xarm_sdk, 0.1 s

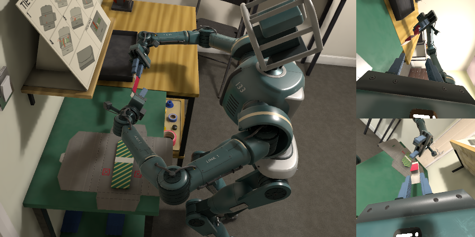R 511 -164 141, -2 98 -18, 48 17 86, 23. L 463 -13 150, -11 -97 -22, -40 -16 90, 54. Base. Camera 311 911 989, 0 -71 -71, -99 -10 10
right.set_servo_cartesian([510.6, -163.8, 140.7, 101.9, -28.3, 175.4])
right.set_gripper_position(178)
left.set_servo_cartesian([463.2, -13.2, 149.7, 103.7, -21.7, -11.8])
left.set_gripper_position(421)
base.move(0.0, 0.0, 0.0)

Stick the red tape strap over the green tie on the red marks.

right.set_servo_cartesian([515.9, -159.7, 156.5, 97.4, -20.7, 180.4])
right.set_gripper_position(142)
left.set_servo_cartesian([464.4, -8.2, 162.7, 98.4, -14.2, -6.6])
left.set_gripper_position(432)
